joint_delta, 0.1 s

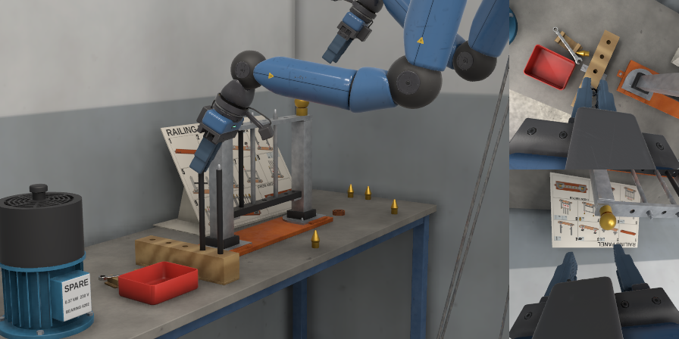R joints 6 19 114 14 -100 162, 613 -218 442, 55 19 -81, -32 95 0, 56. L joints 14 7 92 -1 -70 2, 579 342 236, 48 14 -87, 27 -96 0, 11. Torso joints 822. Base. Camera -434 1479 483, 60 -78 -17, -79 -61 -1

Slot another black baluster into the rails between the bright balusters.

R500500501500500500500 L500503535501463499489 B500500500
